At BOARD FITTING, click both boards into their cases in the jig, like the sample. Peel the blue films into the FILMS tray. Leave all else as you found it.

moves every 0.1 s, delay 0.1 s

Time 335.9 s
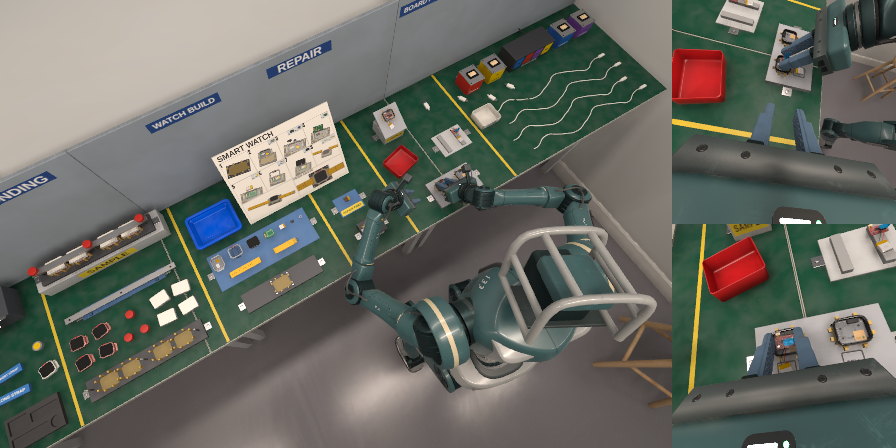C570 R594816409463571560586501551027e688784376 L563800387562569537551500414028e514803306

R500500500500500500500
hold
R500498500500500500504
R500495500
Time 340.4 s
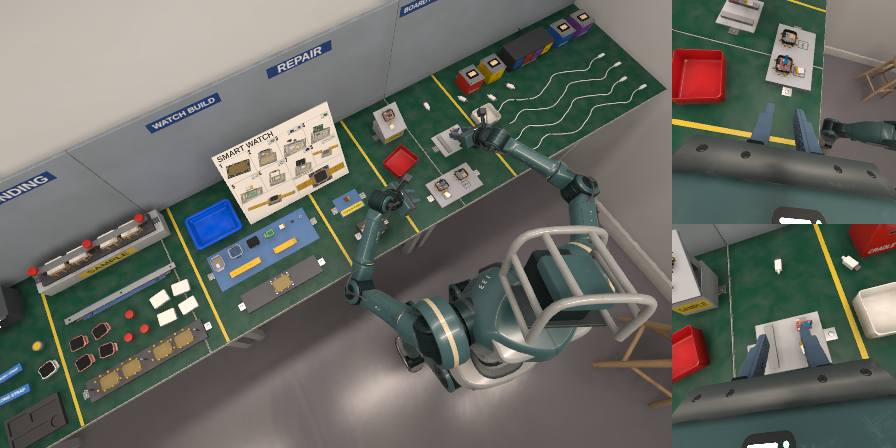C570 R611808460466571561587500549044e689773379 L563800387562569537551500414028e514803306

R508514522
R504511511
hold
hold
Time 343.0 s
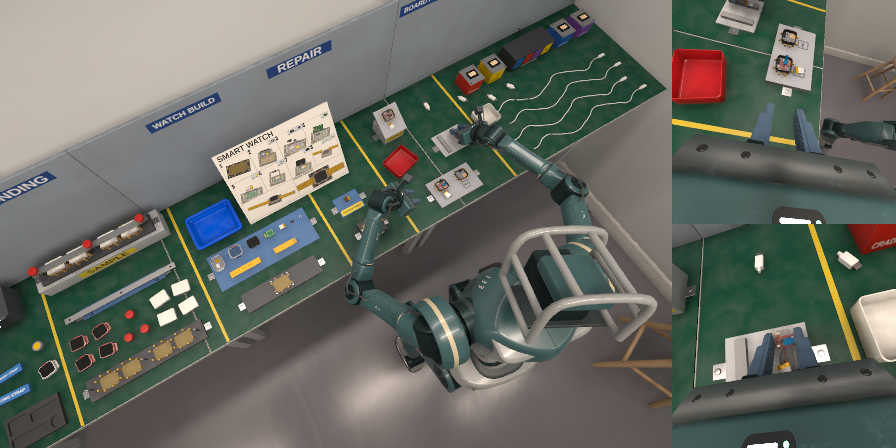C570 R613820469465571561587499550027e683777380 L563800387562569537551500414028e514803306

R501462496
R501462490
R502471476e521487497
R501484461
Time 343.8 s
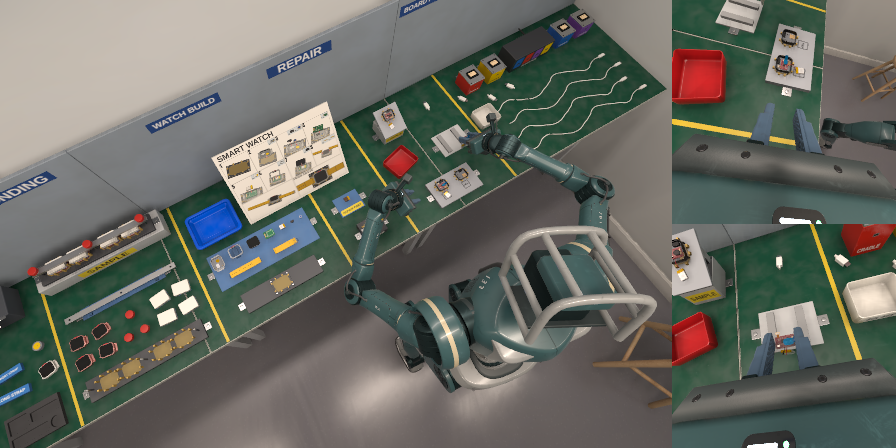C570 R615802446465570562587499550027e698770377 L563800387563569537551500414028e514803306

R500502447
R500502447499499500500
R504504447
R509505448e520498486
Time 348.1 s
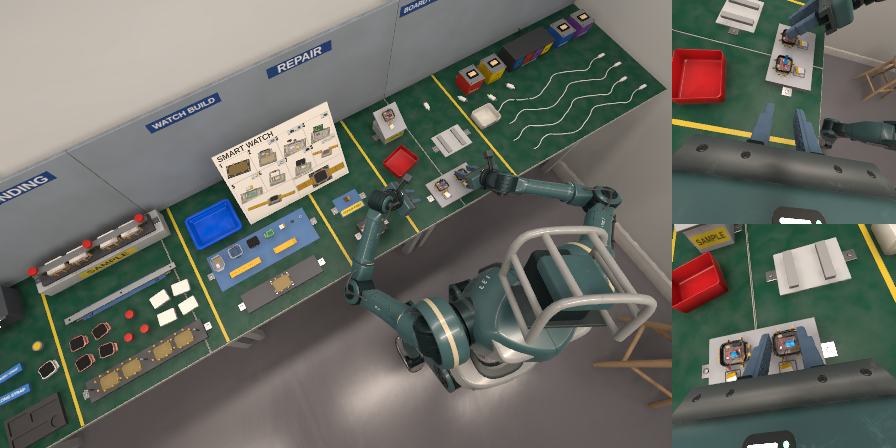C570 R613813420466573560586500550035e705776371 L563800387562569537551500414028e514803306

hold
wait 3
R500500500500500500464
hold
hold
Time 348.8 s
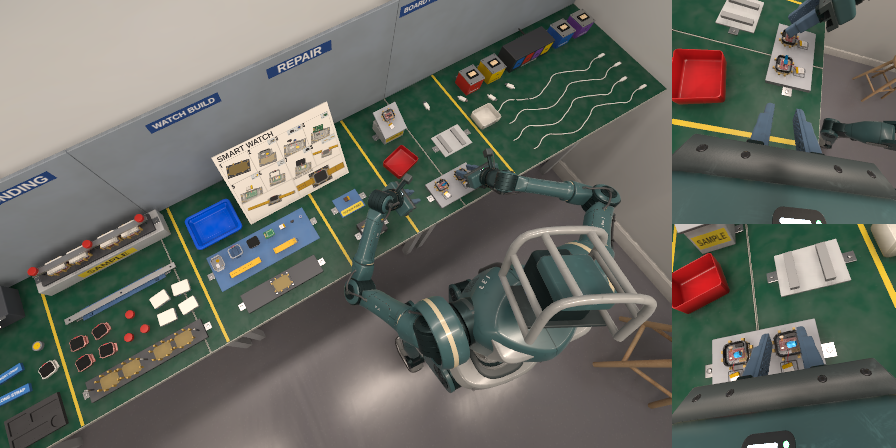C570 R613812420466573559586500550035e705775371 L563800387562569537551500414028e514803306

hold
hold
hold
hold
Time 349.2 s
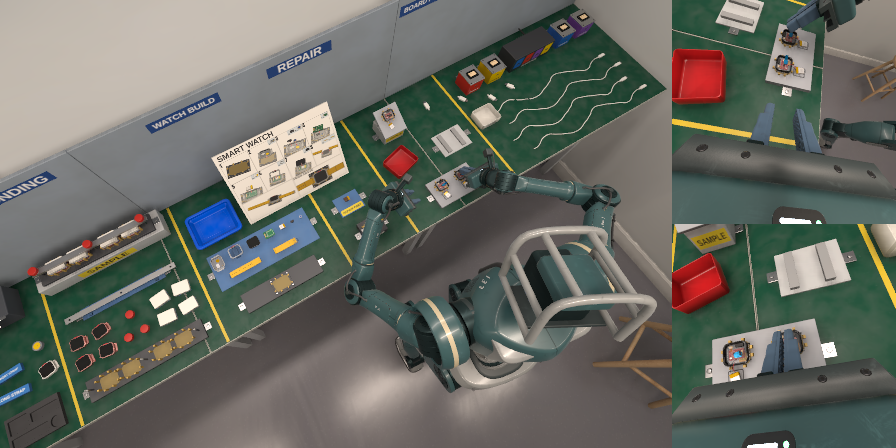C570 R613812420466573559586500550000e705775371 L563800387562569537551500414028e514803306

hold
R500504500
R501510500
R501514500
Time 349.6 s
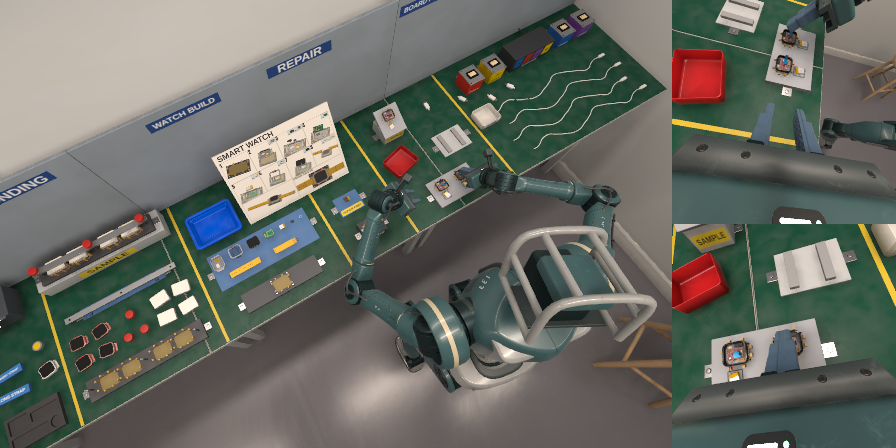C570 R613813420466573559586500550000e705776371 L563800387562569537551500414028e514803306

R500513500
R500510500
R500511499
R500515499
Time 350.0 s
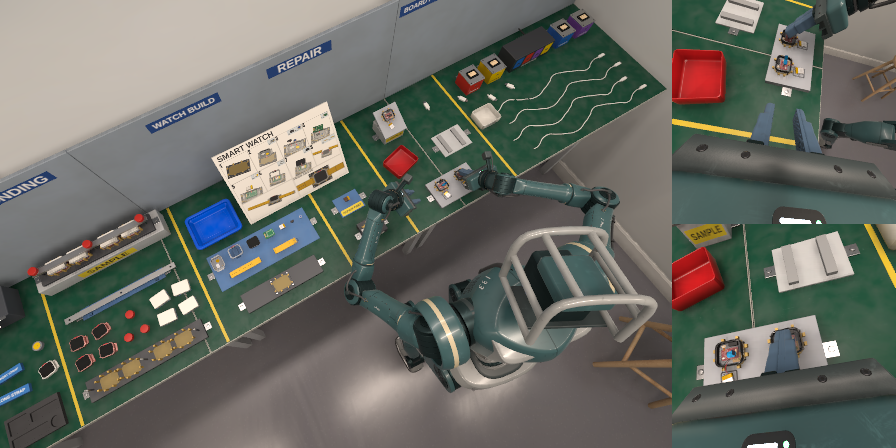C570 R613817420466572560586500550000e705777370 L563800387562569537551500414028e514803306

R500518499
R500520499
hold
R502519499496501498500
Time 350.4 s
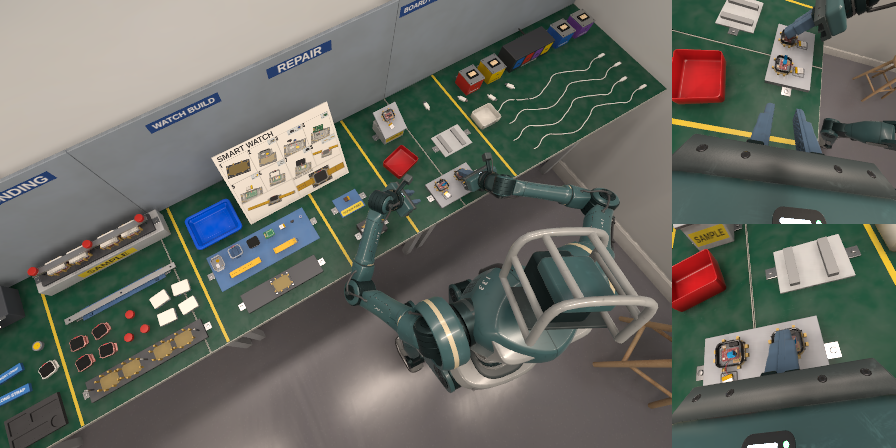C570 R612817420464571561586500551000e705778370 L563800387562569537551500414028e515803306

hold
hold
R503508499 L509501508
R503497499 L520502514500501499500
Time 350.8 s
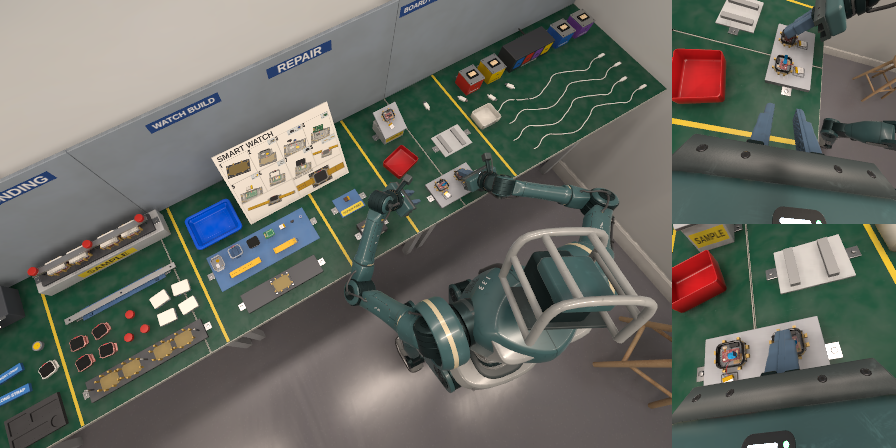C570 R612817420465571561587500550000e705778370 L563800387562569537551500414028e514803306

R503485500497500500500 L531502521501501499500
R503474499498500502500e505485502 L537501523
R506480497497500505500 L541500524501500499500e529497524
R509493497496500507500 L541502525e530497523
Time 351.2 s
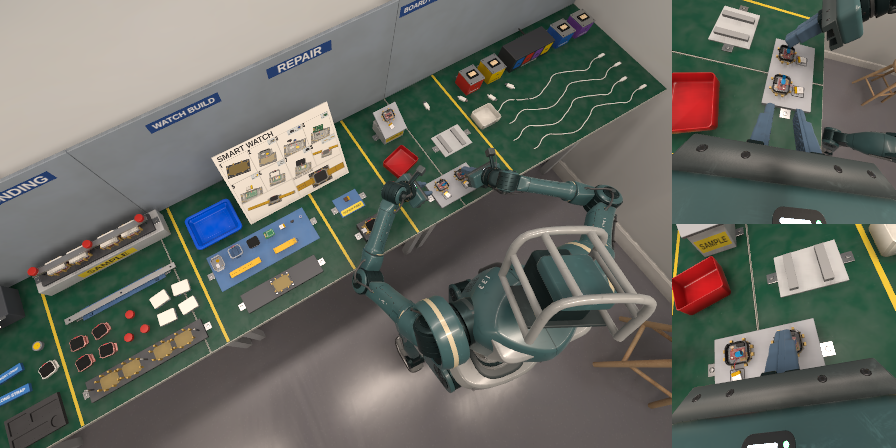C570 R614810420464573558587503550000e706775371 L576801396564568537550500414028e521803313

R510501496495501509500 L542502526501500499500e530495522
R510501496495501510522 L541503525501500499500
R509501496495500509500 L537506522501500499500
R508501497496500507500 L532511520501500499500
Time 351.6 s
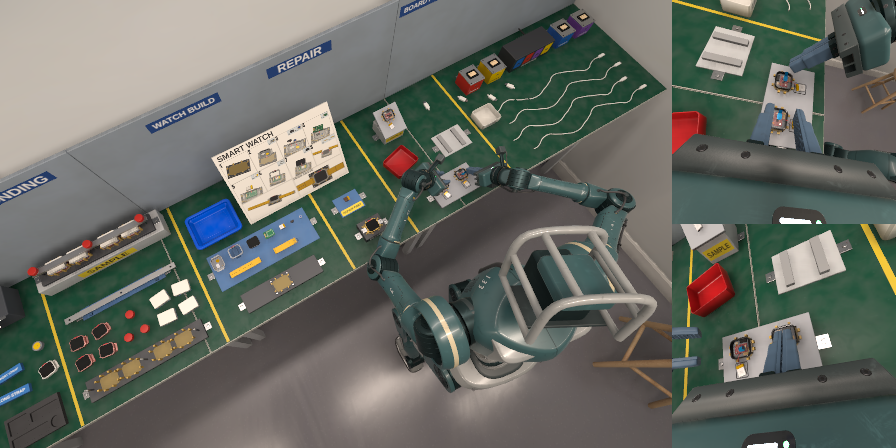C570 R618810418455572554586517548005e713773367 L593802407565566537550500413028e533800323

R505502498498500504500 L524513516
L516513511
L508509505
hold
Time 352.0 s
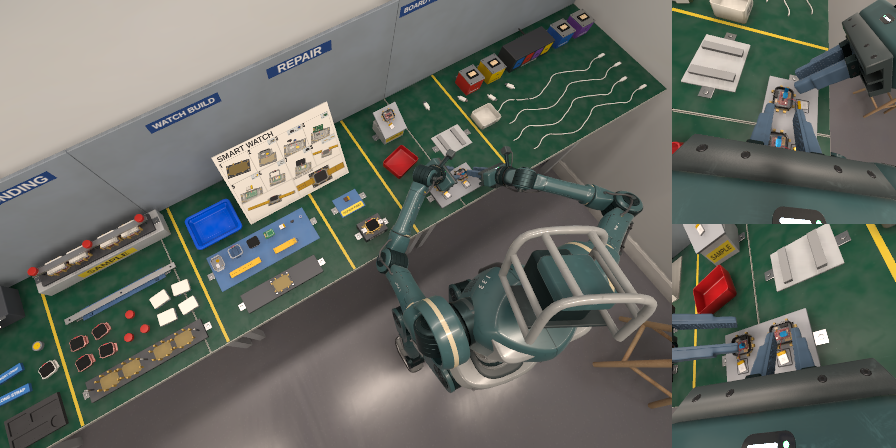C570 R620810418452571551585523548022e717772364 L602807414565566538550500413028e541798328

hold
hold
R500500500 L500500500
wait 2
R496505507500500500489 L509504505
R493510513 L518509509
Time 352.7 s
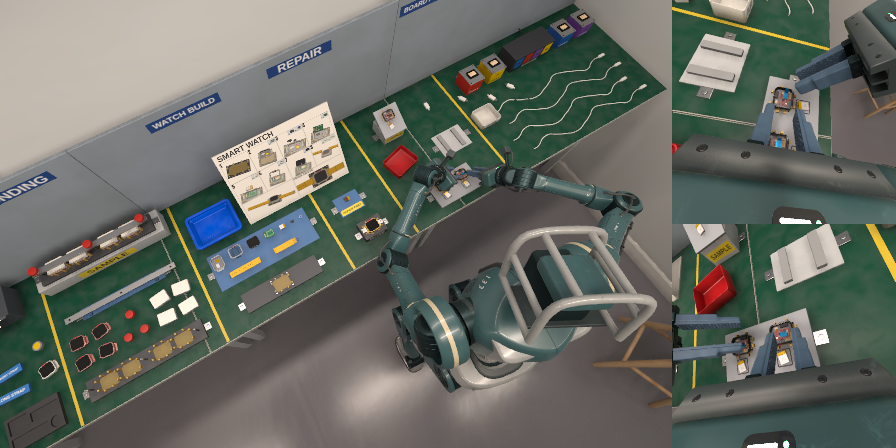C570 R620810418452571552585523548021e717772364 L603808414565566538550500413028e542799328

R493513511 L521514511500499500500
R495511506 L518516509
R497506502 L511515505500499500500
L504514502
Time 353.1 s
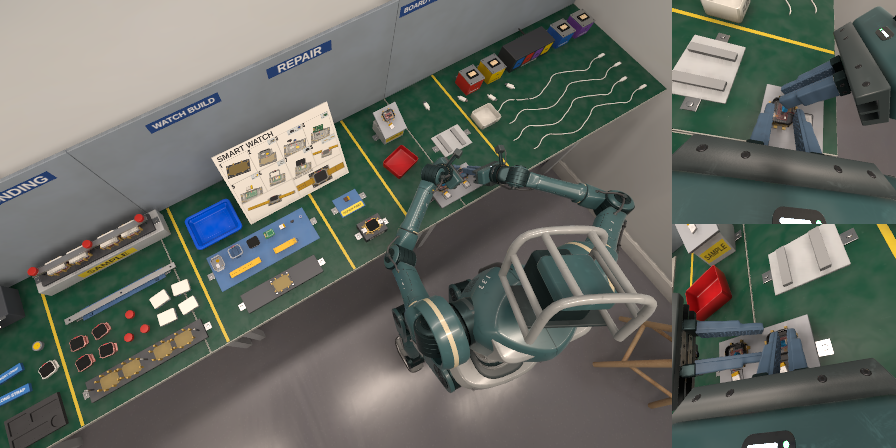C570 R617815422452571551585523548011e713775366 L611814418565566538551500414028e547797330

L500512500
L499509500
hold
hold
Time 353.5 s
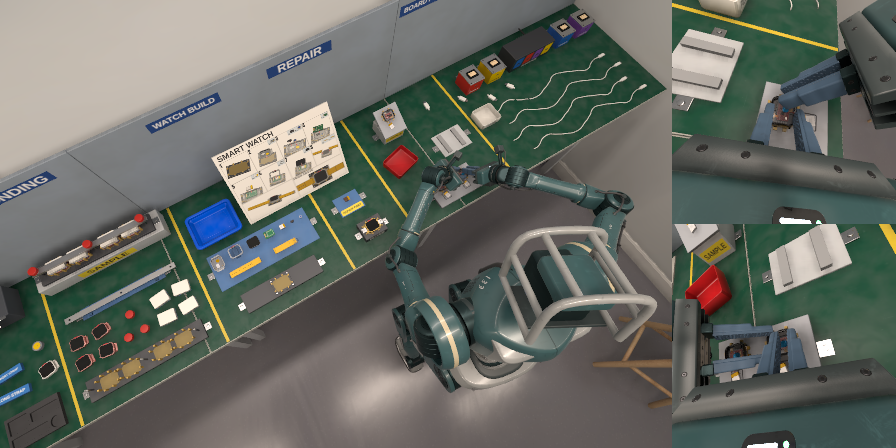C570 R617815422452571551585523548011e713775366 L611817418565565539551500414028e549798329

hold
R500501500500500500489
hold
hold
R500500501
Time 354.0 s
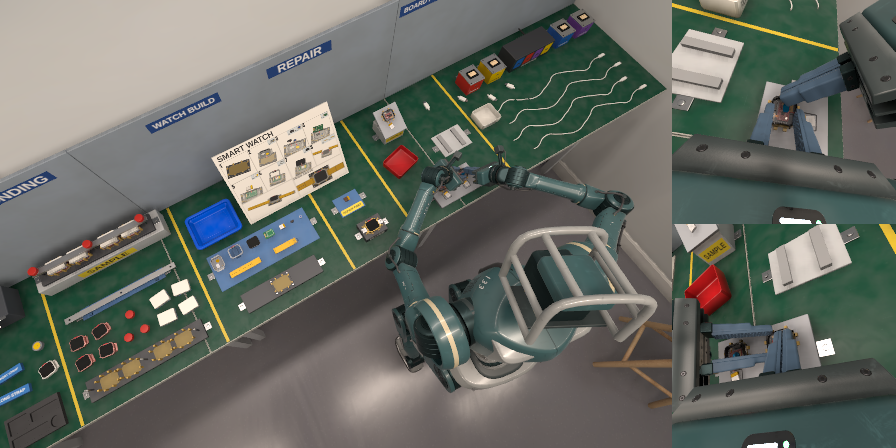C570 R617815422452571552585523548000e713775366 L611817418565565539551500414028e549799329

hold
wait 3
R501496500
R502490502
R505481506
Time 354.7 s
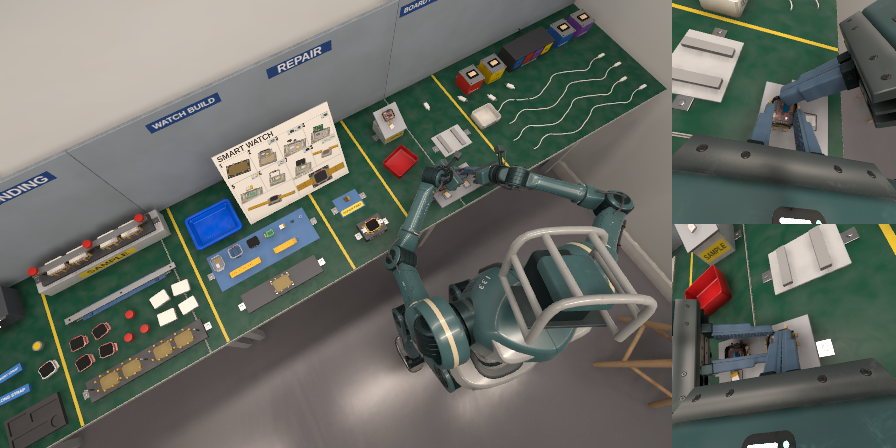C570 R617815422452571552585523548000e713775366 L611817418565565539551500414028e548799329

R509475513500501500500
R517481528500504500500
R523493542500507500500 L499503499e503502499
R526499549500508500500 L499495499
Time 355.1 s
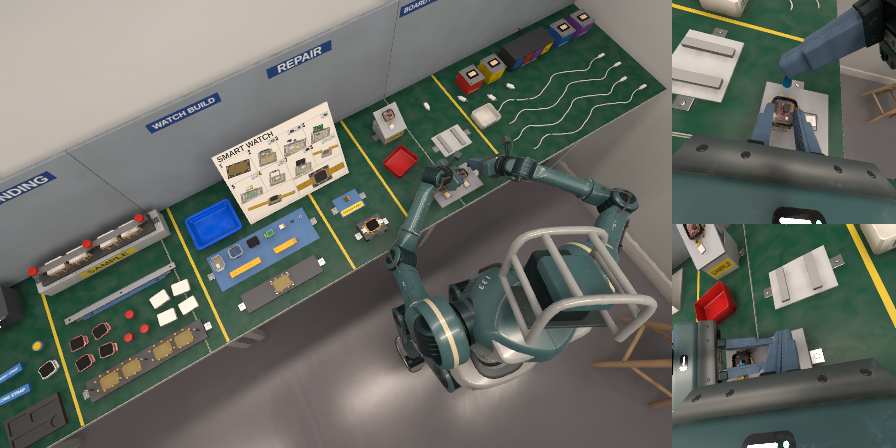C570 R621806428453571553586522546000e714771366 L611817418565565539551501414027e548799329

R526499550500508500500 L497484498
R526498550500508500500 L488470494
R526499550500508500500e488497510 L477466488
R527500549501508500500e486496512 L465474482
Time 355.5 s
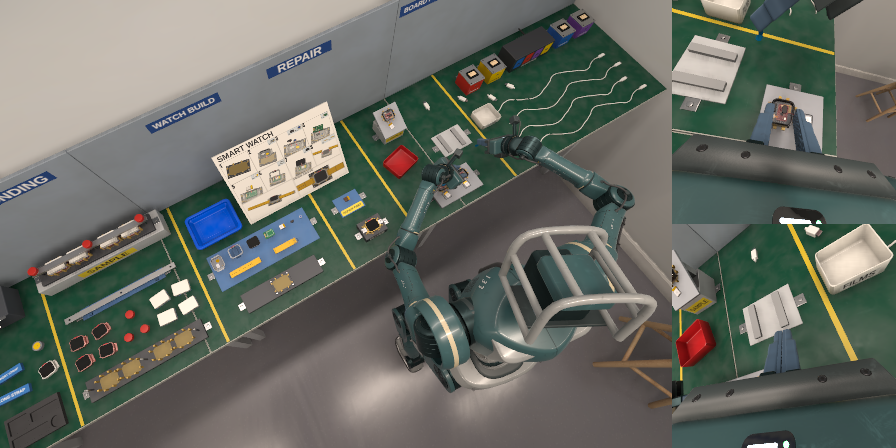C570 R631806449459571557591523536000e711771369 L609811417565566539551500414028e547798330

R527500549501508499500 L457485477
R526500548500507500500 L455496475
R524500546500506500500 L458503477e473513477
R521504538501504500500 L467511482
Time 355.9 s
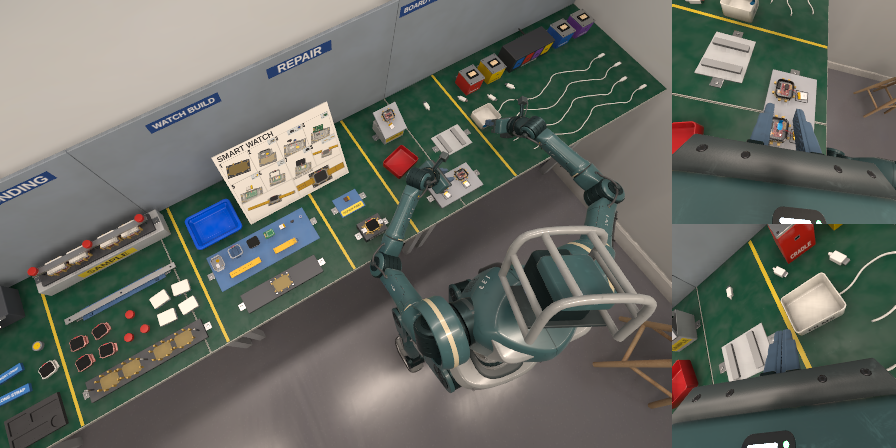C570 R641806469466571561594523526000e703770374 L593803408565566539551500414028e534800324

R514506527 L478514488
R508505515 L489511494
hold
R500500501500501500500 L500501500
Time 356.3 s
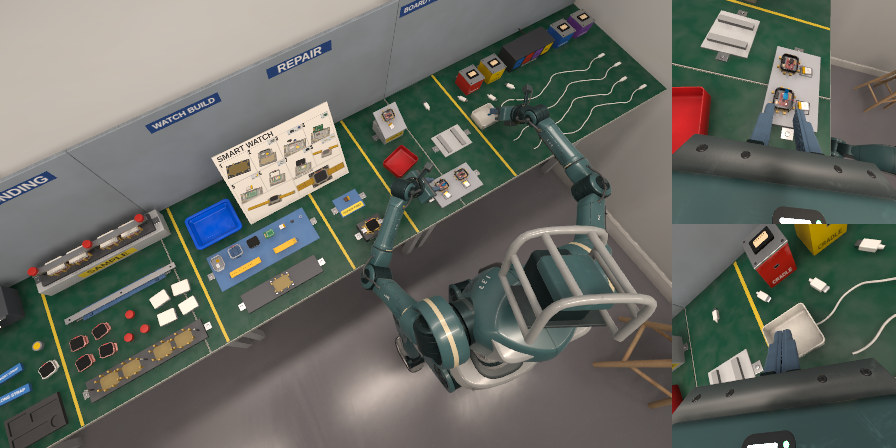C570 R648808482468571563595523523000e695770378 L583807402565566539551500414028e528804316

R500500500
hold
hold
hold
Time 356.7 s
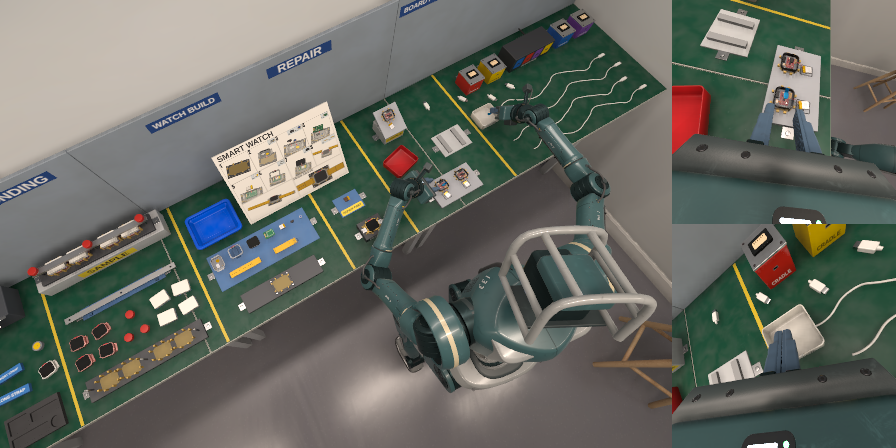C570 R648807482468571563595523522000e695769378 L583808402565566539551500414028e528804316

R502506507
R504513514
R504518514
R504519510
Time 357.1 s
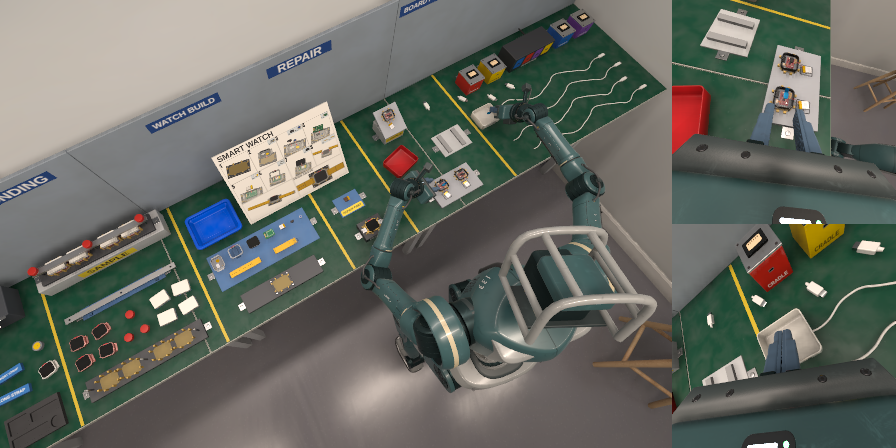C570 R649811485468571563595523522000e691770380 L583808402565566539551500414028e528804316

R502518505
R501515502500500499514
R500509500
hold
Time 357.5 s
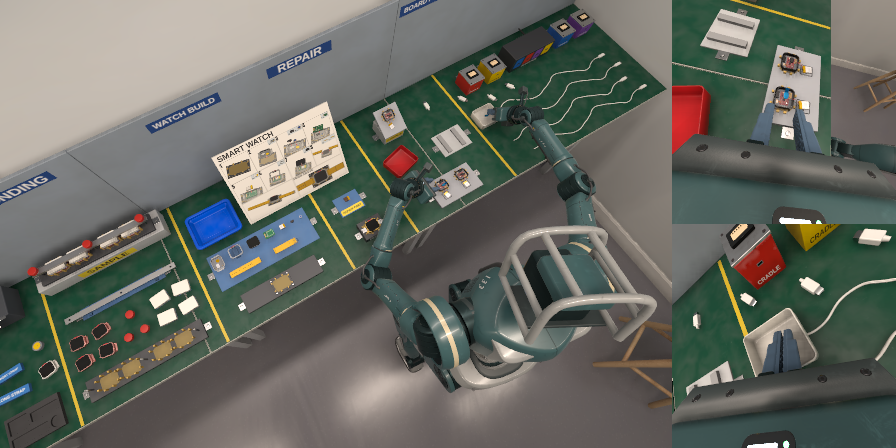C570 R650818487469571563595522522006e686772381 L583808402565566539551500414028e528804316

hold
hold
hold
hold
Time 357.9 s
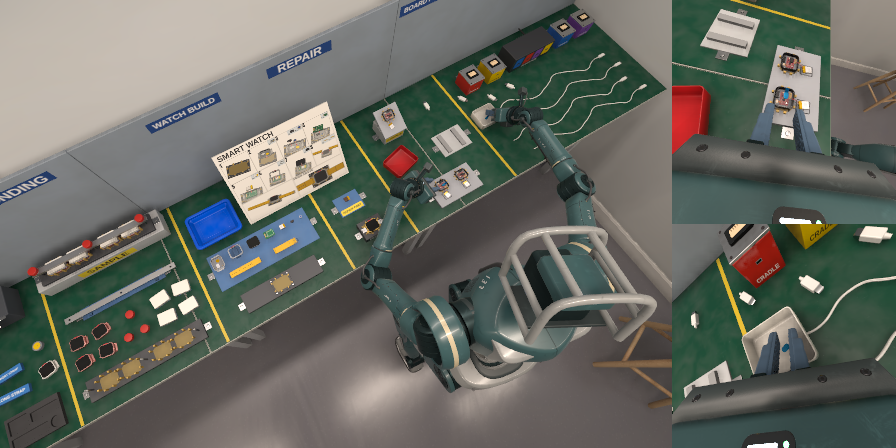C570 R649818487469571563595522522014e686772381 L583808402565566539551500414028e528804316

R502488498500500501500
R502476493
R495472483501499501500
R485478471500497500508
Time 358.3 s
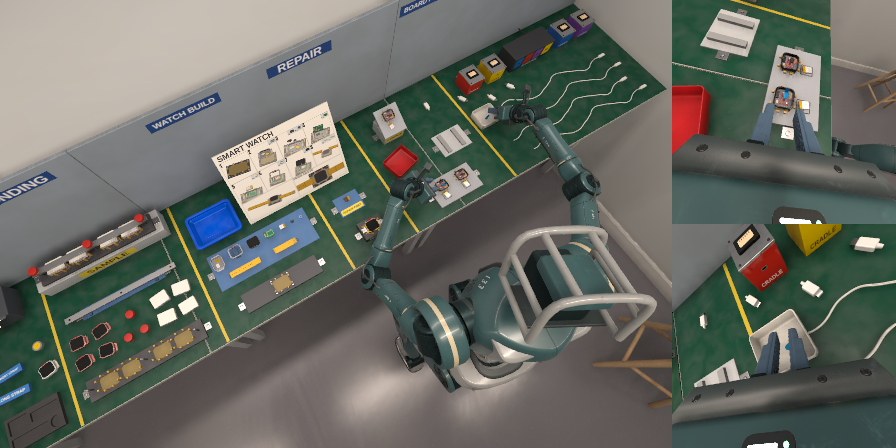C570 R650812485468571563595523522014e689771380 L583808402565566539551500414028e528804316

R476488461500496500500
R471495455500495500500
R468500452500495500500
R468499453499495500500
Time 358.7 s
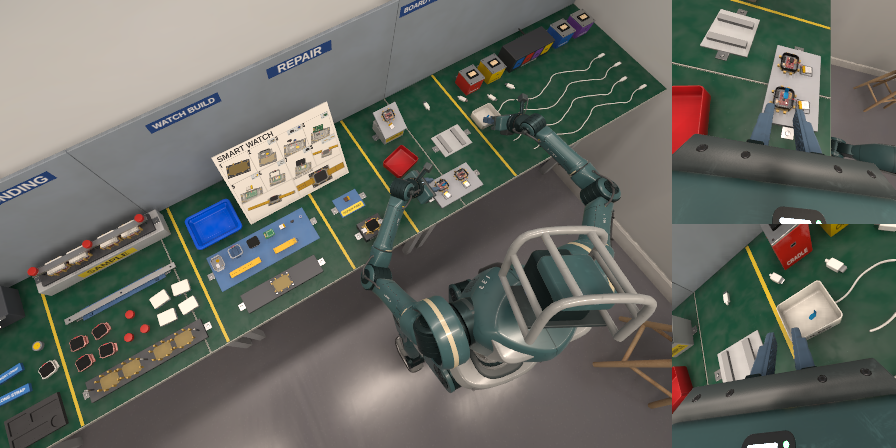C570 R640807469465570562593523528022e702770375 L583808402565566539551500414028e528804316

R467499453499495500500
R467499453500494500500
R467499452500494500500
R468499453499495500500
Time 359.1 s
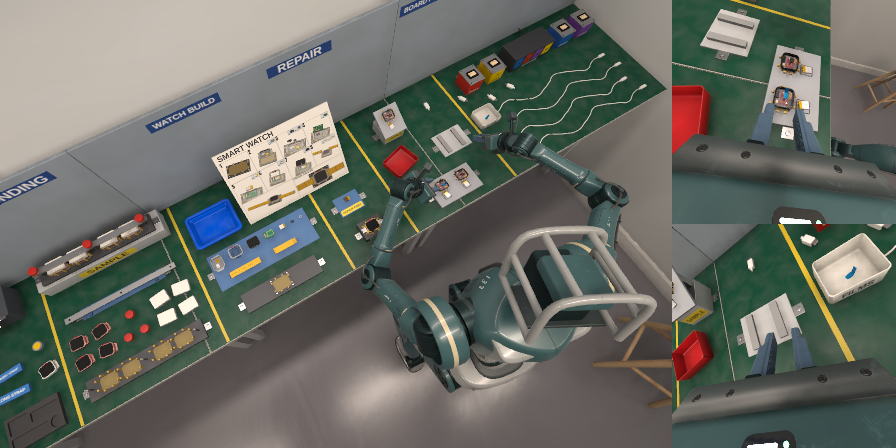C570 R627806448460570559591522535022e708771371 L583808402565566539551500414028e528804316

R468499454499495500500
R467498454500494500500
R468498453500494500500e494503503
R468499453500495500500e491504505
